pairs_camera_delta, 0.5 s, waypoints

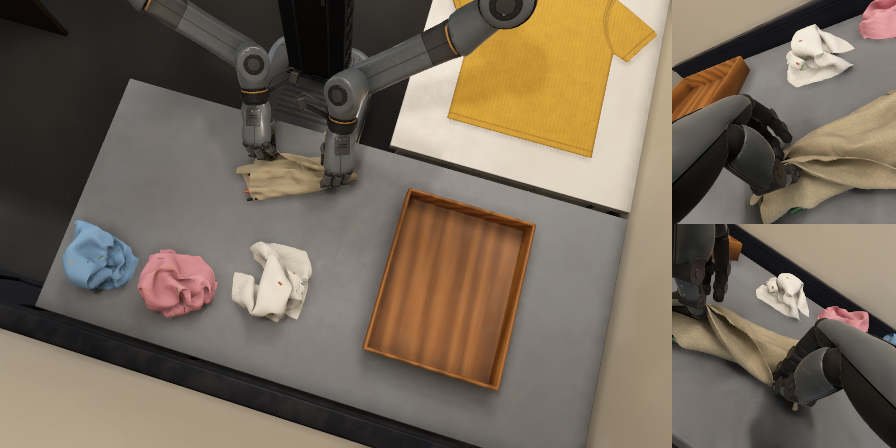R -155 -173 1202, 14 42 90, -16 90 -40, 0, tips 16 39 124, 24 48 124, 6 47 125, -13 48 121. L -24 -122 1169, -21 26 94, -14 -96 23, 22, tips 17 -26 123, 26 -72 125, 6 -57 125, -14 -59 121. Base. Camera 1165, 0 -20 -98

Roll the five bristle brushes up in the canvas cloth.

R: position x=-1 y=+1 z=-13 rotation rx=+2.8 ry=+0.2 rz=-1.5 thumb thumb_x=+4 thumb_y=+27 thumb_z=-11 index index_x=-1 index_y=-15 index_z=-7 middle middle_x=+0 middle_y=-7 middle_z=-4 ring ring_x=-1 ring_y=+1 ring_z=+0 | L: position x=+0 y=+0 z=+0 grip=+1 thumb thumb_x=+0 thumb_y=+0 thumb_z=+0 index index_x=+0 index_y=+0 index_z=+0 middle middle_x=+0 middle_y=-1 middle_z=+0 ring ring_x=+0 ring_y=-1 ring_z=+0 | base forward=+0 left=+0 turn_left=+0.0
